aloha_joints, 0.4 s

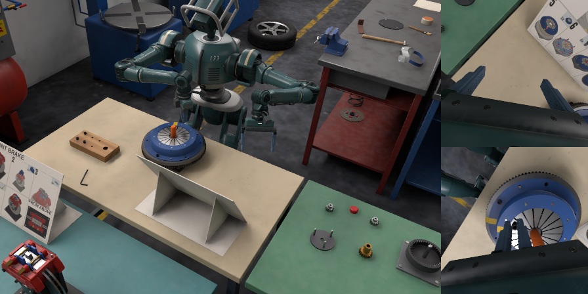R joints 91 13 -83 107 -87 97 -41, 353 18 159, 0 0 -100, 70 72 0, 12. L joints 89 76 -73 109 -106 91 54, 477 415 218, 39 17 -91, 40 -92 0, 110. Torso joints 399. Base. Camera 1747 732 1277, -72 -27 -63, -39 92 5
[1.546, 1.322, -1.273, 1.903, -1.847, 1.586, 0.949, 1.00, 1.582, 0.230, -1.446, 1.872, -1.519, 1.689, -0.722, 0.11, 0.399, 0.000, 0.000, 0.000]

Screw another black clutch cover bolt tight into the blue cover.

[1.546, 1.320, -1.273, 1.903, -1.847, 1.586, 0.949, 1.00, 1.570, -0.058, -1.490, 1.541, -1.575, 1.647, -0.951, 0.00, 0.399, 0.000, 0.000, 0.000]
